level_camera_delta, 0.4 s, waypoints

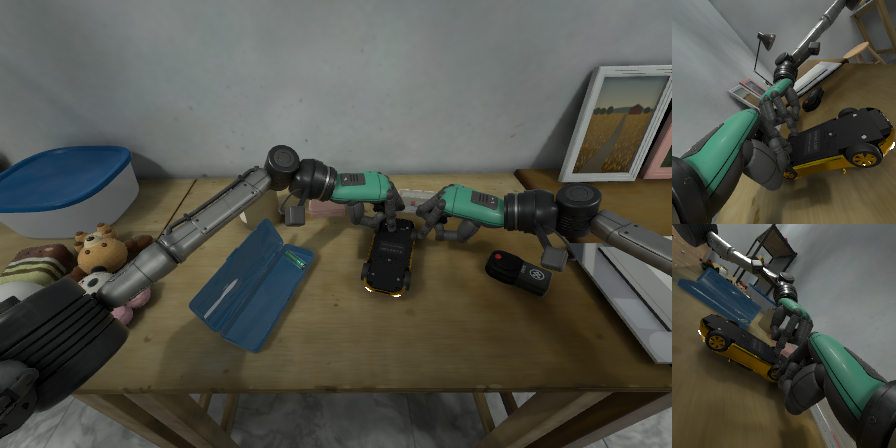R 148 376 393, -52 82 23, -75 -57 32, 0, tips 21 44 80, 18 45 123, 6 44 74, -10 40 66, -22 39 60. L 91 366 403, 48 88 3, -88 48 -2, 0, tips 21 -44 81, 17 -47 124, 6 -43 74, -10 -40 66, -23 -39 60. Base. Head 5 25. Camera 419, -2 66 75, 100 2 0

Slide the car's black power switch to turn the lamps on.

R506497499t500500500i499504501m500500500r500500500l501499500 L500493500t500500500i499497501m500500500r500500500l500500500 B500500500 E499500
